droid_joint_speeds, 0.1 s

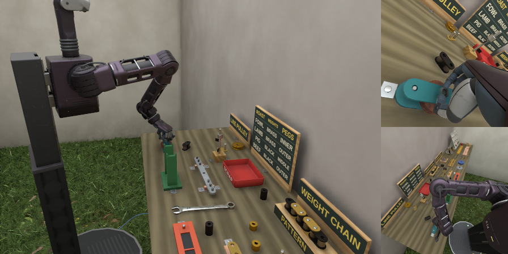R joints 102 4 -145 118 -120 73 -12, 414 -80 38, 0 -1 -100, 72 -70 1, 6, tips 15 25 90, 15 51 92, 6 38 53, -8 35 48, -18 34 43. Torso joints 727. Base. Camera -120 -1154 593, 49 79 -37, 85 -53 0

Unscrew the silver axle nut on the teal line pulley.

[-0.05, 0.61, -0.12, 0.41, -1.53, -0.20, -1.03, 1.00, 0.004, -0.020, 0.017, 0.000, 0.025, 0.017, 0.000, 0.000, 0.000, 0.000, 0.000, 0.000, -0.003, 0.010, -0.010, 0.001, 0.000, 0.000, 0.00]
